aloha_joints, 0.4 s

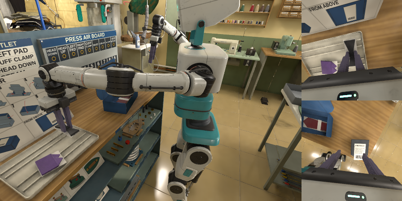R joints 119 71 -81 125 -67 109 -122, 333 -300 222, 14 0 -99, 0 -100 0, 90. L joints 102 36 -110 54 -75 85 -4, 603 345 61, 1 0 -100, -34 -94 0, 19. Torso joints 396. Base. Camera 142 832 525, 14 -86 -49, -98 -18 3
[1.782, 0.625, -1.926, 0.943, -1.301, 1.484, -0.071, 0.15, 2.073, 1.247, -1.406, 2.186, -1.167, 1.910, -2.125, 0.70, 0.396, 0.000, 0.000, 0.000]

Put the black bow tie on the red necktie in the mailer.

[1.856, 0.699, -1.896, 1.257, -1.324, 1.502, -0.327, 0.11, 2.072, 1.248, -1.407, 2.188, -1.168, 1.909, -2.126, 0.70, 0.396, 0.000, 0.000, 0.000]
